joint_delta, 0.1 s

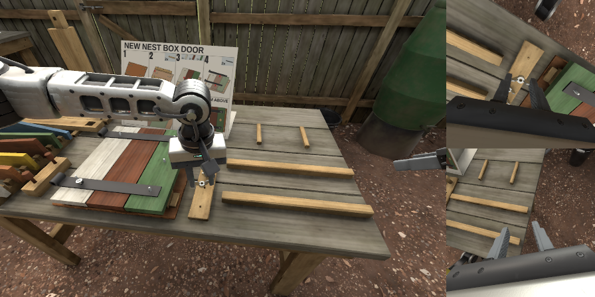R joints 31 73 -20 120 -100 69 6, 460 -295 161, 53 31 -79, 50 -86 -1, 44. L joints 92 39 -99 113 -92 83 -87, 396 129 71, 1 0 -100, -34 94 0, 34. Torso joints 317. Base. Head 12 42. Camera 122 18 436, 73 16 -67, 21 -98 0

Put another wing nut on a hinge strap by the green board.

R501497504500500506500500 L526500511501530519688466 T498 B500500500
